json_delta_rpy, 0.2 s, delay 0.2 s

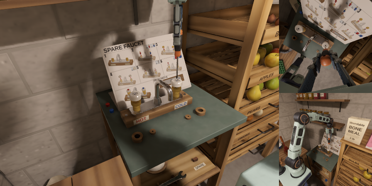R 536 -31 309, -1 -1 -100, 73 -68 0, 31. Base. Camera 24 357 474, 78 -32 -54, -43 -90 -8

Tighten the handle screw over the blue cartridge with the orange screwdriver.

{"arm": {"position": {"x": -2.5, "y": 0.8, "z": 0.2}, "rotation": {"roll": -0.5, "pitch": 0.2, "yaw": 25.7}, "grip": 0.00}}
